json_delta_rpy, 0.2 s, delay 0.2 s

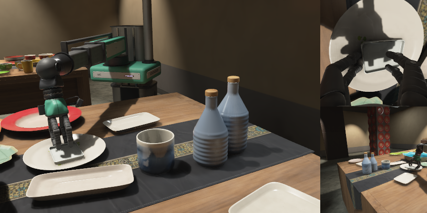R 846 208 785, 17 20 -96, 63 73 26, 58, tips 18 -37 146, 18 37 146, -18 37 146, -18 -37 146. Camera 1539 805 1173, -90 -32 -30, -33 94 -3

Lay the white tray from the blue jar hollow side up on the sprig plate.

{"arm": {"position": {"x": -1.5, "y": -1.1, "z": 0.1}}}
